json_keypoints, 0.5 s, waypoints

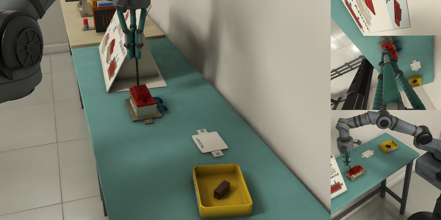R 490 463 150, -1 2 -100, 96 28 -1, 10. Base. Camera 297 -572 550, 23 84 -49, 96 -27 -2
{"arm": {"points": [492.2, 460.7, 270.1, 475.9, 458.4, 150.3, 505.0, 466.8, 150.0]}, "base": [0.0, 0.0, 0.000]}

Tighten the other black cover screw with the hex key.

{"arm": {"points": [503.3, 456.4, 269.4, 495.1, 463.8, 149.4, 513.0, 453.8, 149.4]}, "base": [-0.2, 0.0, 0.000]}
